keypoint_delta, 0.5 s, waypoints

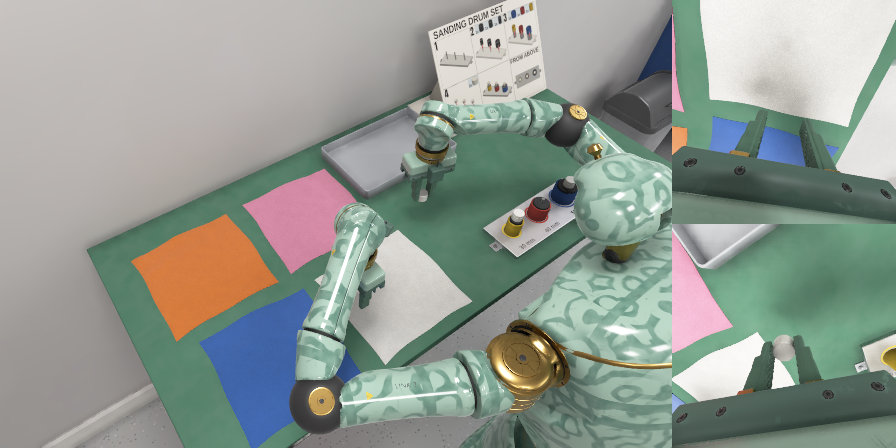R 204 854 823, -1 100 0, 94 1 35, 25. L 44 877 561, 1 100 0, 58 0 -82, 42. Base. Camera 958, 0 76 65, 100 0 0

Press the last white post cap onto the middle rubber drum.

R692491513525500508478499491 L500500500500500500500500500 B500500500
